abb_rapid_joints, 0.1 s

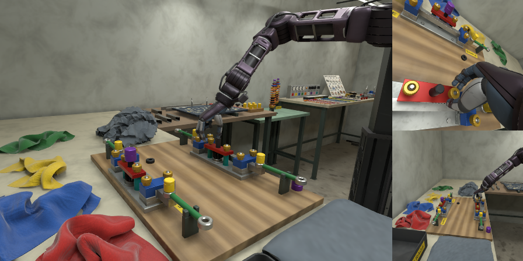R joints 75 120 -119 102 47 -29 72, 158 -599 99, -5 8 -100, 52 -85 -9, 26, tips 12 20 105, 20 58 106, 5 58 105, -8 35 51, -18 33 47. Torso joints 729. Base. Camera 877 -339 319, -89 -39 -25, -41 91 3
MoveAbsJ [75.3,120.5,-118.7,101.8,47.1,-29.0,71.8], vmax, fine, tool0;
g_MoveTo 26.1;
Set_thumb [12.1,19.7,104.8];
Set_index [20.3,58.4,105.7];
Set_middle [5.3,58.4,105.1];
Set_ring [-7.9,34.5,50.6];
Set_little [-18.4,33.4,46.5];
Set_torso [728.9];
Set_base [0.0,0.0,0.0];

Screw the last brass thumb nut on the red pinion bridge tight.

MoveAbsJ [62.0,117.6,-114.8,97.7,58.0,-13.1,56.7], vmax, fine, tool0;
g_MoveTo 25.7;
Set_thumb [12.3,20.2,104.8];
Set_index [19.4,58.2,105.0];
Set_middle [5.3,58.3,105.1];
Set_ring [-8.0,34.4,53.2];
Set_little [-18.4,33.4,47.5];
Set_base [0.0,0.1,0.0];
